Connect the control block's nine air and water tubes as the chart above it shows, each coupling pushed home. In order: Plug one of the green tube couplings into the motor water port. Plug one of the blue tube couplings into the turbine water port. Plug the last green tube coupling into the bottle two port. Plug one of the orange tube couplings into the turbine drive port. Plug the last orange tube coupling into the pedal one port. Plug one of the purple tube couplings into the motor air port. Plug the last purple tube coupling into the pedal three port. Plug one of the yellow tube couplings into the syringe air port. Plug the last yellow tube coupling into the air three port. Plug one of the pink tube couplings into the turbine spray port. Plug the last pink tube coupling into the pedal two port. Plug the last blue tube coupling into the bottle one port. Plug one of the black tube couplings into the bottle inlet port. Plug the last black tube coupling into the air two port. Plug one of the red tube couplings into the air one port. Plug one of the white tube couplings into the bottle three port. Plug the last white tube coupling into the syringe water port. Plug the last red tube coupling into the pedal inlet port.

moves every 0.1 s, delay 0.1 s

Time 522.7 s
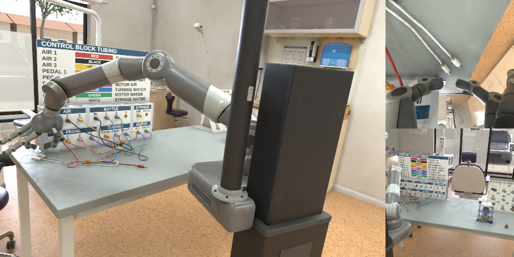C513 R349598518463590521432489428025t500475658i530625657m500523660r470625657e467510487

R497520502
R503513500
R507506498
R511501497
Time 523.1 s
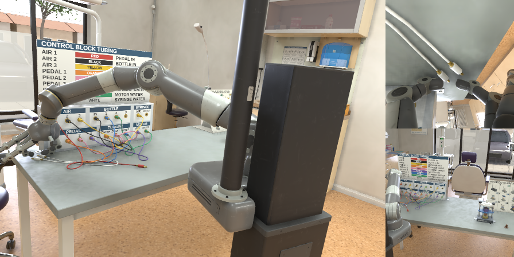C513 R348605518463590522432489428025t500475658i530625657m500523660r470625657e467512487

R514501497
R514502497
R512502497
R507503498
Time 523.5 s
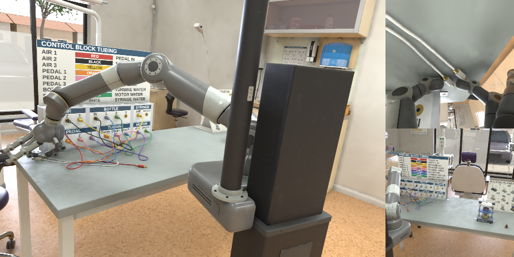C513 R353605517462590522432489428024t500476657i530625657m500523660r470625657e470505487

R503504499
Rt500498501
R501504499
Rt500497502
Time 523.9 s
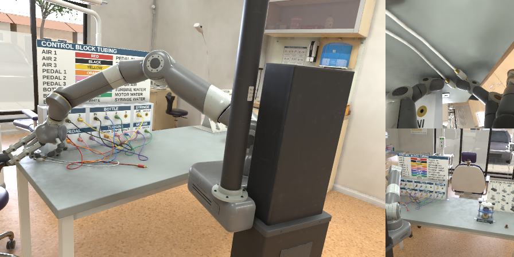C513 R354605517462590522432489428023t500476657i530625657m500523660r470625657e470504488

hold
Rt500502502m500495500
Rt500503501
Rt500503501m500495500
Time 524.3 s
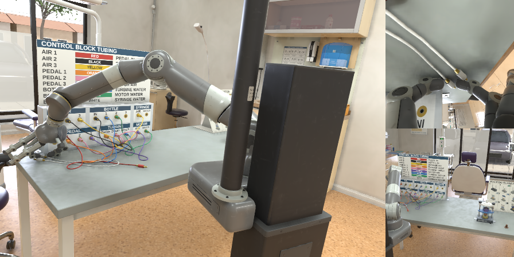C513 R354605517462590522432489428021t500477657i530625657m500521660r470625657e470504488

Rt500503501m500495500
Rm500495500
Rt500502501m500495500
Rt500503501m500495500
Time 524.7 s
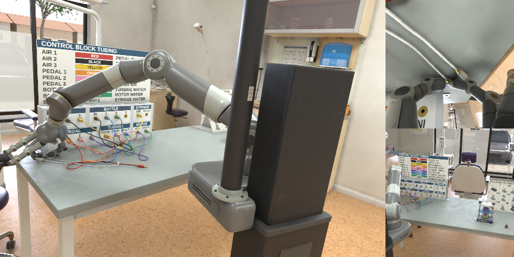C513 R355605517463590522432489428012t500480657i530625657m500515660r470625657e470504488

Rt500503501m500494500
Rt500503501m500494500
Rt500501499i500499501m500494496r500499501
Rt500507495i500494505m500485489r500496504
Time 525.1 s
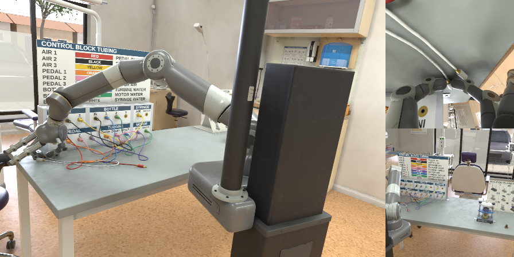C513 R355605517463590522432489428007t500482658i530625657m500512662r470625657e470504488

Rt500513492i500493506m500477483r500492507
Rt500515491i500492506m500477483r500491508
Rt500516491i500492506m500475483r500492507
Ri500492506r500491507
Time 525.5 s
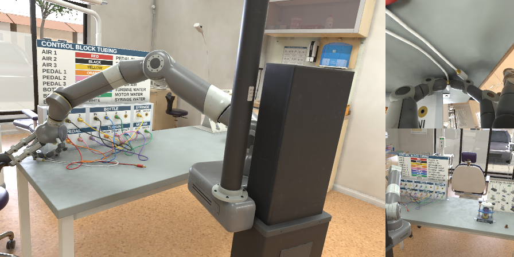C513 R355605517463590522432489428006t500482657i530617663m500511660r470617663e470504488

Ri500492505r500493505
Ri500492505r500495503
Ri500509494r500506496
Ri500514490r500506496
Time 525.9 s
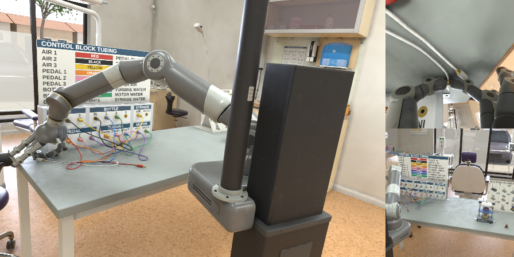C513 R355605517463590522432489428005t500482657i530608669m500511660r470606671e470504488

Ri500514489r500506496
Ri500510492r500506496
Rr500506496
hold
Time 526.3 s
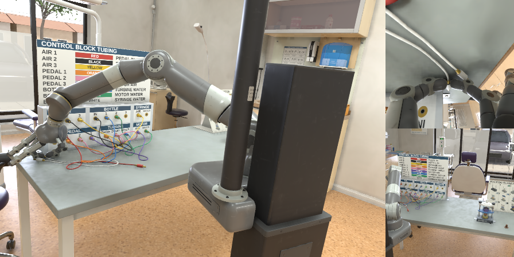C513 R355605517462590522432489428005t500482657i530625657m500511661r470614666e470504488

Rr500505496
hold
hold
hold
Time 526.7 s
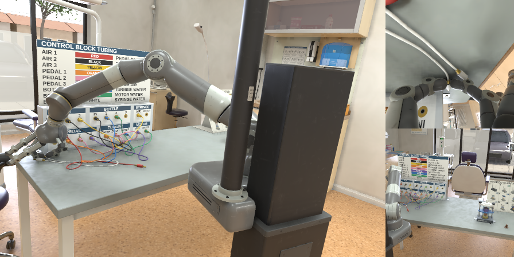C513 R355605517463590522432489428005t500482657i530626656m500511661r470619662e470504488

R499501499
R499497498
R500488498
R502478497
R508472490
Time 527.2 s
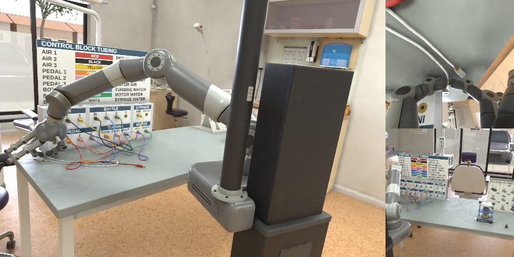C513 R355599515462590522432489428005t500482657i530626656m500511661r470619662e472501487

R515471481
R522473472
R528475465
R530475463
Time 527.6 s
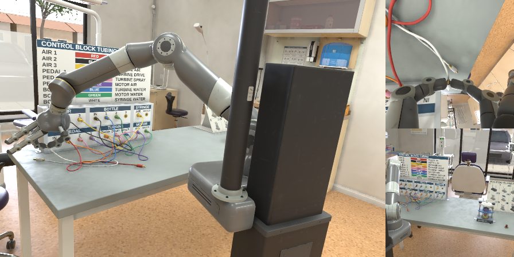C513 R364588504462590522432488428005t500482657i530626656m500511661r470619662e481486481

R531474463
R531472465
R531471471
R531472488
